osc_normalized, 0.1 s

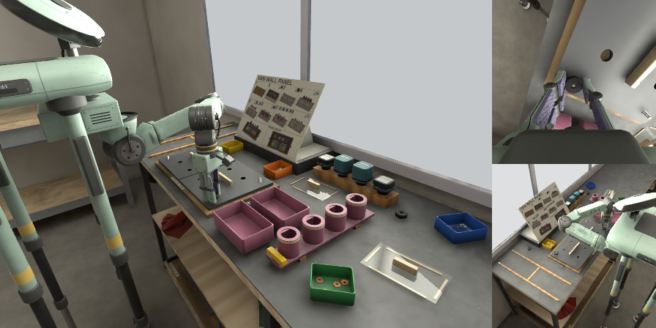R 406 -275 50, 0 0 -100, 90 43 0, 27. Base. Camera 77 -1020 514, 48 77 -42, 83 -55 -7

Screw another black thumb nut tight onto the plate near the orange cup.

[0.002, 0.000, -0.001, 0.001, 0.000, -0.326, 0.64, 0.000, 0.000, 0.000]
